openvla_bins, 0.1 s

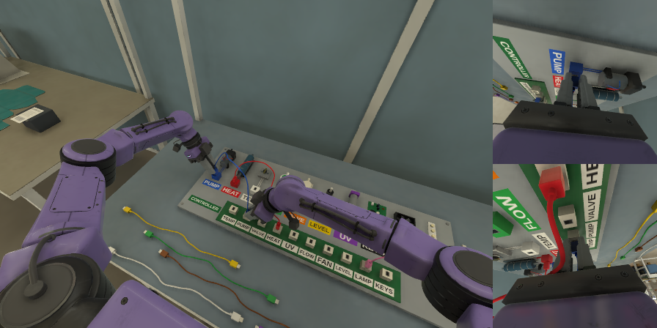R 16 161 722, -46 42 78, -44 66 -61, 15. L -129 19 852, 46 74 49, 43 -67 61, 15. Base. Camera 692, 0 -68 -73

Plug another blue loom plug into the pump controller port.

128 129 129 128 128 128 0 128 128 128 128 128 128 0 128 128 128
